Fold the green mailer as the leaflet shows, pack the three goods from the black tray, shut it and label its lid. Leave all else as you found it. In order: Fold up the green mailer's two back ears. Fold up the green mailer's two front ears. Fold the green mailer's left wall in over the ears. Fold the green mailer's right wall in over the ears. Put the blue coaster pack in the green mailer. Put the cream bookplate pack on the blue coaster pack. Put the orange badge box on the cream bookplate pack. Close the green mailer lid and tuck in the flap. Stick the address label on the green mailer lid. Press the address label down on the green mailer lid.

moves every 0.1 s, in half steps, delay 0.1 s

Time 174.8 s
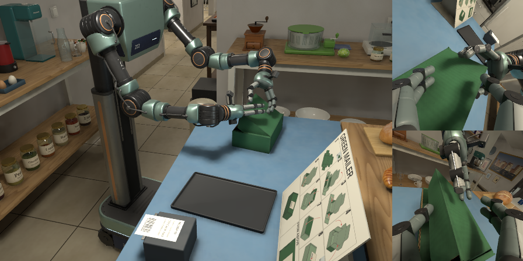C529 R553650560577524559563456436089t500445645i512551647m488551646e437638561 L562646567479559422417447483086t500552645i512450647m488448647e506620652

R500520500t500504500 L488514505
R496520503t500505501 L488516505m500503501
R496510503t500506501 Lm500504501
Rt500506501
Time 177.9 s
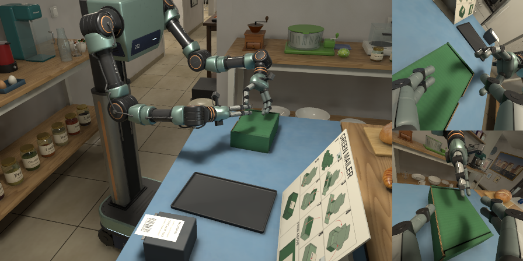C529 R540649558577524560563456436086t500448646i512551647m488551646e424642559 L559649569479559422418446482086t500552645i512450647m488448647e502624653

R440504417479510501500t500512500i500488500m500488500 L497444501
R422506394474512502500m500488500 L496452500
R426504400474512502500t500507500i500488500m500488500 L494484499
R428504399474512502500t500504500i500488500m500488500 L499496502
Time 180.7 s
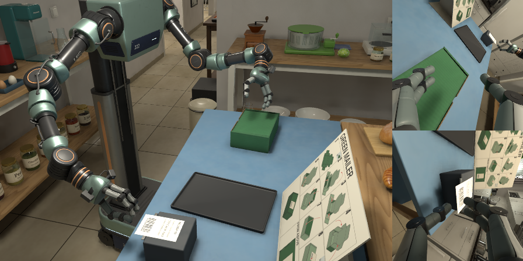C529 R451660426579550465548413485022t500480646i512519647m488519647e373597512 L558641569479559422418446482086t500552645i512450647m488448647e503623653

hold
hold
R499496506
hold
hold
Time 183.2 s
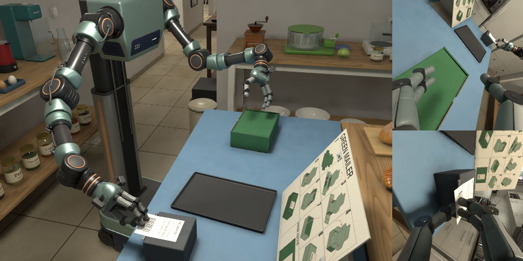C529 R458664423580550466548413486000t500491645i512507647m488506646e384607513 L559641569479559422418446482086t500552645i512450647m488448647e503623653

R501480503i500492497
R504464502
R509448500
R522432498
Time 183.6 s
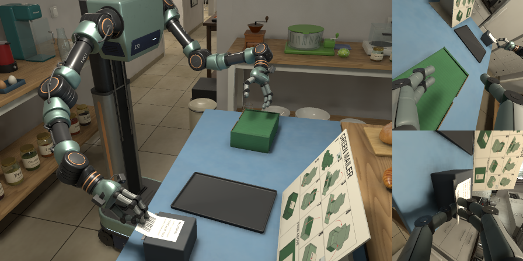C529 R459660422580550466548413486000t500492645i512506646m488506646e383605512 L559641569479559422418446481086t500552645i512450647m488448647e503623653

R533422493
R544410489
R549406487
R532436494
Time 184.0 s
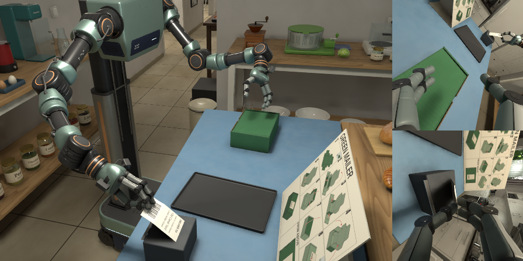C529 R466645420580550466548413486000t500493645i512506646m488506646e382599509 L558641569479559422418446482086t500552645i512450647m488448647e503623653

hold
hold
R498498504
hold
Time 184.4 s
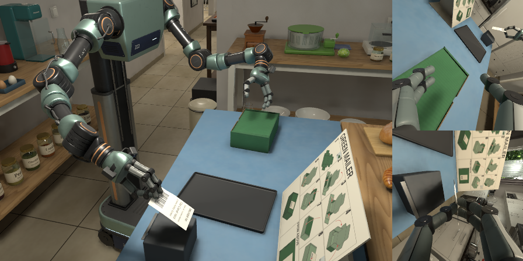C529 R470637419580550466548413486000t500493645i512506646m488506646e383597508 L559641569479559422418446482086t500552645i512450647m488448647e503623653

hold
hold
hold
B499501504
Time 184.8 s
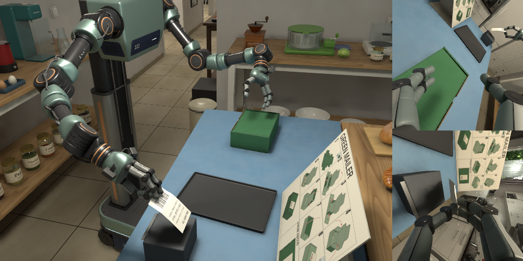C529 R470637419580550466548413486000t500493645i512506646m488506646e384597508 L558641569479559422418446482086t500552645i512450647m488448647e503623653

B495505516
B490511534
B485516550
B481519560
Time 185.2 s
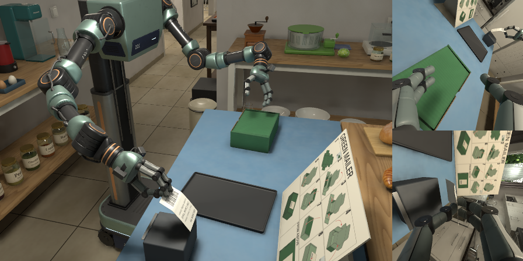C529 R480638424581550470548413488000t500493645i512506646m488506646e389597509 L561641577482559422419446477086t500552645i512450647m488448647e501623660

B479520566
R494496503 B479520566
B481519562
B485515549
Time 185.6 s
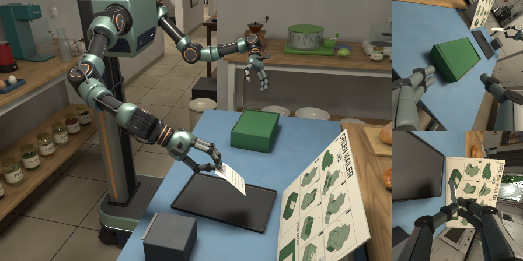C529 R514637452586550486550413498000t500493645i512506646m488506646e409597517 L565641618497559419425446463086t500552645i512450647m488448647e492623686

B489511536
B495505517
hold
hold
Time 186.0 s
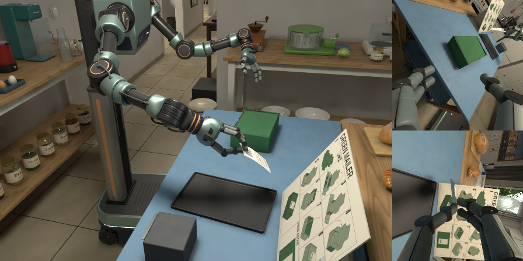C529 R531637470587550495550413503000t500493645i512506646m488506646e421597524 L564641641506559419429446455086t500552645i512450647m488448647e484623701

hold
hold
hold
hold
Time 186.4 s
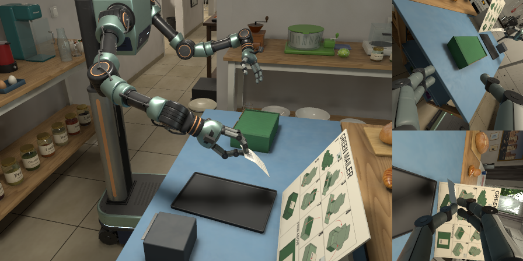C529 R532638469587550495550413503000t500493645i512506646m488506646e421597524 L565641639506559420429446455086t500552645i512450647m488448647e484623700

hold
hold
hold
hold
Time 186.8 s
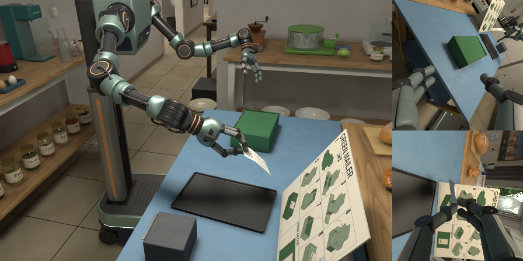C529 R531637469587550495550413503000t500493645i512506646m488506646e420597524 L565641640506559419429446455086t500552645i512450647m488448647e484623700

R505496543498504499500
R511496583498508499500
R511498596500508500500
R509496582501506498500
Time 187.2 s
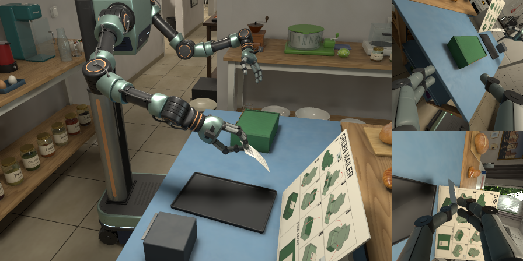C529 R533638477586550492550413502000t500493645i512506646m488506646e415594522 L565641640506559419429446455086t500552645i512450647m488448647e484623700

R509498568501506498500
R510500564501506498500
R510500562500506500500i500494498m500493497
R510498559500506500500
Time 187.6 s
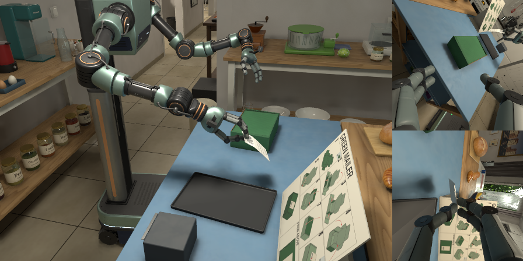C529 R536638492586549488549413500000t500493645i512506646m488506646e411588521 L565641640506559419429446455086t500552645i512450647m488448647e484623700

R509496557501506498500
R506496557501506498500
R509498573500508500500
R517500597500512500500
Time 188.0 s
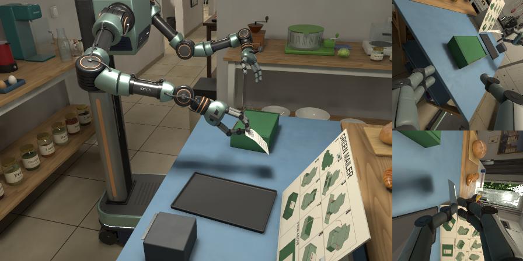C529 R538638503586548485549413497000t500493645i512506647m488506646e410592522 L565641640506559419429446455086t500552645i512450647m488448647e484623700

R523500611499516497500
R525498612497518496500
R522500609499516497500
R521500606499516497500
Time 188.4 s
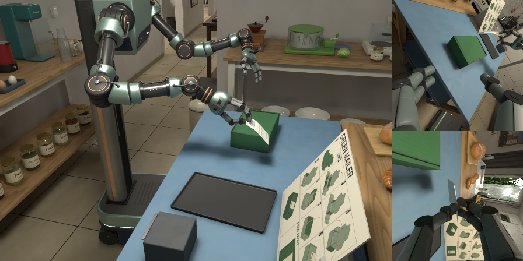C529 R543639524585547475547412493000t500493645i512506647m488506646e414616535 L565641640506559419429446455086t500552645i512450647m488448647e484623700

R522502604499516497500
R522500604499514497500
R522500604501514498500
R521502606501516498500
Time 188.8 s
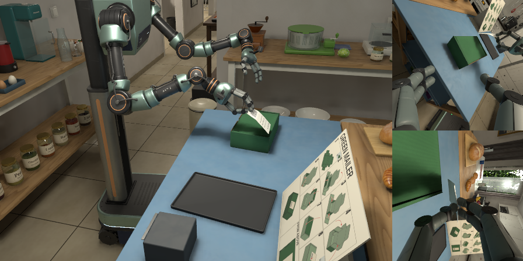C529 R548639546582546466544411488000t500493645i512506647m488506646e424639564 L565641640506559419429446455086t500552645i512450647m488448647e484623700

R522504604498516499500
R516502576498510499500
R507498535
hold
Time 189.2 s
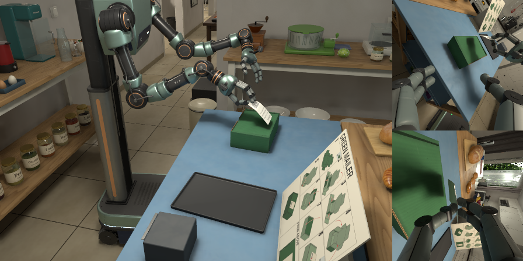C529 R552640565578545457542411484000t500493645i512506647m488506646e433645599 L565641640506559419429446455086t500552645i512450647m488448647e484623700

hold
hold
hold
hold
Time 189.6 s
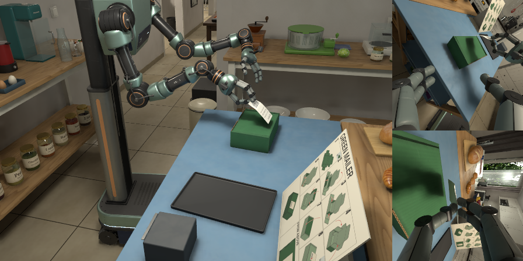C529 R552640566579545458542411484000t500493645i512506647m488506646e434645600 L565641640506559419429446455086t500552645i512450647m488448647e484623700

R499500502
hold
hold
hold
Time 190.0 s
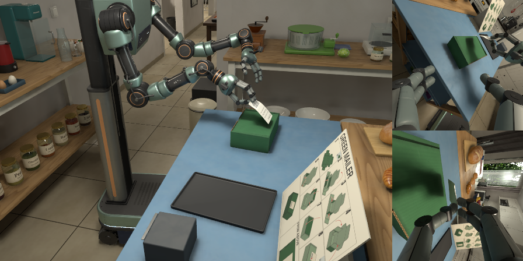C529 R553640566579545458542411484000t500493645i512506647m488506646e434645600 L565641640506559419429446455086t500552645i512450647m488448647e484623700

hold
R493522496499500497500
R486546493
R481552497499502497500
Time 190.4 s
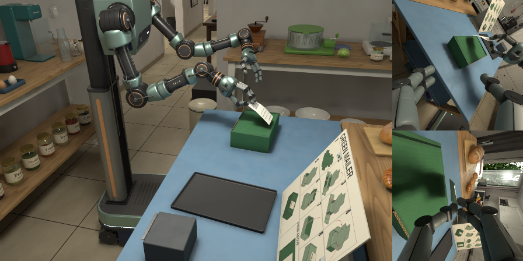C529 R552644565579544457541410484000t500493645i512506647m488506646e432645600 L565641640506559419429446455086t500552645i512450647m488448647e484623700

R479542505
R479536509501500503500
R482532509503500508500
R487526504505500512500
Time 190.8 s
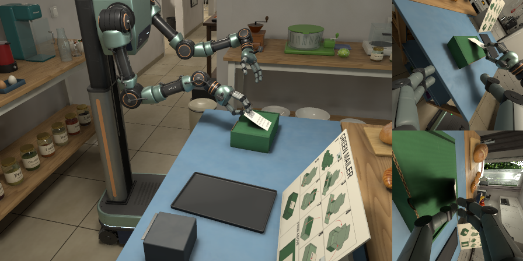C529 R548653566578545457542411483000t500493645i512506647m488506646e426646601 L565641640506559419429446455086t500552645i512450647m488448647e484623700

R489520503506500514500t500504498i500495497m500496498
R495508502505500512500t500501499i500498499m500499499
Rt500499500i500501500m500501500
Rt500498500i500503500m500502500
